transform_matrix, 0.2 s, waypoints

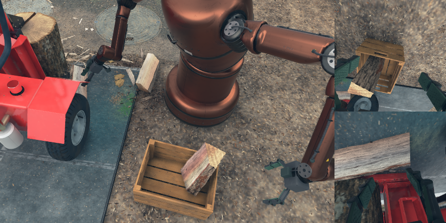R 651 -457 204, 56 -28 -78, 43 90 -2, 80. L 361 708 443, 21 -29 -93, 80 60 0, 138. Camera 945 672 1416, -40 -42 -82, -79 61 7
right matrix: -0.705 0.432 0.562 0.651 0.327 0.902 -0.283 -0.457 -0.629 -0.016 -0.777 0.204; gripper: 0.080
left matrix: -0.563 0.799 0.212 0.361 0.746 0.601 -0.286 0.708 -0.356 -0.003 -0.934 0.443; gripper: 0.138

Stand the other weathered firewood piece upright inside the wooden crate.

right matrix: -0.669 0.509 0.541 0.680 0.393 0.861 -0.324 -0.509 -0.631 -0.004 -0.776 0.188
